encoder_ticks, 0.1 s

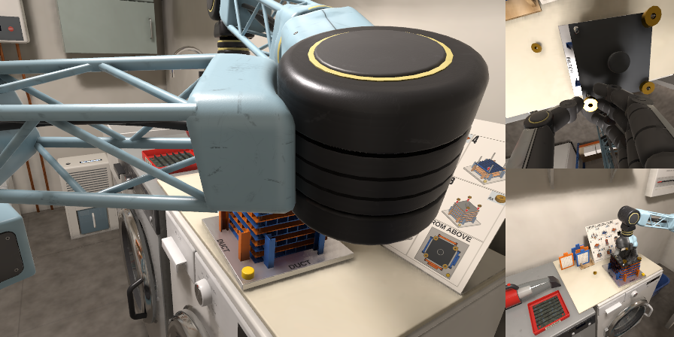R joints 65 88 109 124 -77 109 -172, 548 -85 198, -4 -6 -100, -59 -80 7, 22, tips 0 -22 176, 30 14 177, 0 23 178, -30 15 177. Torso joints 529. Base. Camera 92 -519 402, 71 60 -36, 65 -76 3
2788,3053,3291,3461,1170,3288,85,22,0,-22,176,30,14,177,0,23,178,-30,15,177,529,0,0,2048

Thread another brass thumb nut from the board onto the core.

2788,3053,3291,3461,1171,3288,86,7,0,-16,174,30,13,177,0,16,176,-30,14,177,529,0,0,2048
